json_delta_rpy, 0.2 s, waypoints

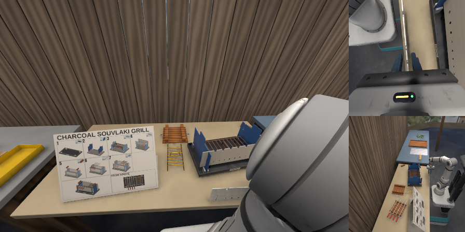R 222 -204 139, 2 30 -95, 100 -5 0, 24. Base. Camera 13 142 597, 84 -8 -54, -9 -100 0

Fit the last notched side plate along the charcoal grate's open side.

{"arm": {"position": {"x": -1.6, "y": -6.0, "z": -18.2}, "rotation": {"roll": 0.5, "pitch": 0.0, "yaw": 0.0}}, "base": {"forward": 0.2, "left": 0.0, "turn_left": 0.0}}
